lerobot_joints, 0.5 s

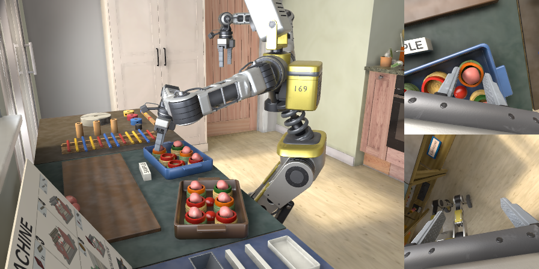R joints -10 128 28 111 -50 90 -147, 349 -307 311, 0 0 -100, 0 -100 0, 110. L joints 68 60 -78 118 -117 85 75, 429 251 57, 25 7 -97, 29 -96 0, 47. Torso joints 352. Base. Camera -219 1364 502, 37 -88 -30, -92 -38 -2
{"right_j1.pos": -9.8, "right_j2.pos": 127.6, "right_j3.pos": 28.1, "right_j4.pos": 110.6, "right_j5.pos": -50.3, "right_j6.pos": 89.6, "right_j7.pos": -146.8, "right_grip.pos": 100, "left_j1.pos": 68.2, "left_j2.pos": 59.5, "left_j3.pos": -77.9, "left_j4.pos": 118.5, "left_j5.pos": -117.4, "left_j6.pos": 85.2, "left_j7.pos": 75.5, "left_grip.pos": 43, "t1.pos": 351.9, "forward.pos": 0.0, "left.pos": 0.0, "turn_left.pos": 0.0}

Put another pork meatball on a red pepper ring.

{"right_j1.pos": -9.9, "right_j2.pos": 127.6, "right_j3.pos": 28.2, "right_j4.pos": 110.5, "right_j5.pos": -50.3, "right_j6.pos": 89.6, "right_j7.pos": -146.8, "right_grip.pos": 100, "left_j1.pos": 70.9, "left_j2.pos": 64.7, "left_j3.pos": -74.8, "left_j4.pos": 118.3, "left_j5.pos": -112.8, "left_j6.pos": 86.5, "left_j7.pos": 69.9, "left_grip.pos": 43, "t1.pos": 351.8, "forward.pos": 0.0, "left.pos": 0.0, "turn_left.pos": 0.0}
